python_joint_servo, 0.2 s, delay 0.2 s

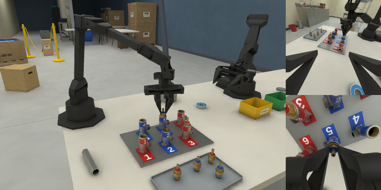R joints 55 9 105 0 66 -113, 279 -160 88, 0 0 -100, -22 -98 0, 16. L joints 53 -16 147 141 23 34, 251 132 160, 34 -86 -37, -92 -39 6, 66. Camera 918 -468 440, -88 30 -37, 33 95 0
right.servo_j([0.954, 0.158, 1.836, 0.000, 1.147, -1.970])
right.gripper.move(0.016)
left.servo_j([0.925, -0.273, 2.562, 2.469, 0.407, 0.589])
left.gripper.move(0.066)

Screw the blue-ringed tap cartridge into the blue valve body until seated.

right.servo_j([0.954, 0.158, 1.836, 0.000, 1.142, -1.101])
right.gripper.move(0.011)
